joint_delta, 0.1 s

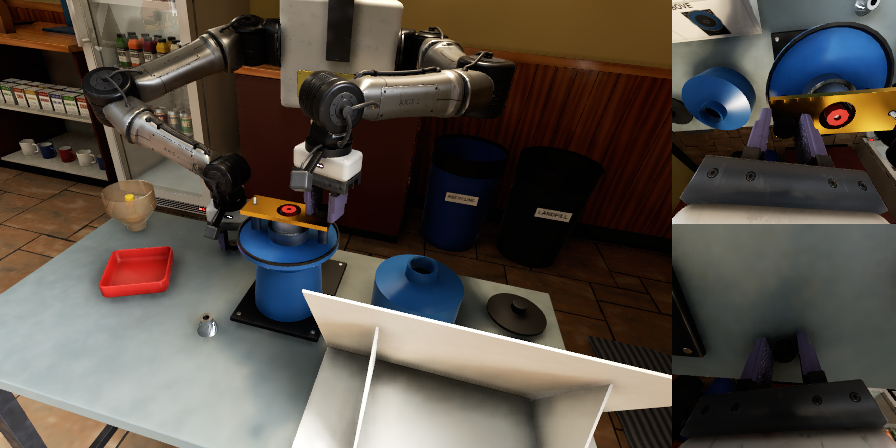R joints 70 47 -99 112 68 -74 -115, 436 -205 17, 0 0 -100, 9 -100 0, 32. L joints 91 10 -90 70 91 -91 -149, 606 6 228, 0 0 -100, -47 -88 0, 31. Torso joints 251. Camera 1156 25 552, -84 0 -54, -4 100 6

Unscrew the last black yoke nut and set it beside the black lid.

R500500500500500500500500 L497500504500496497400483
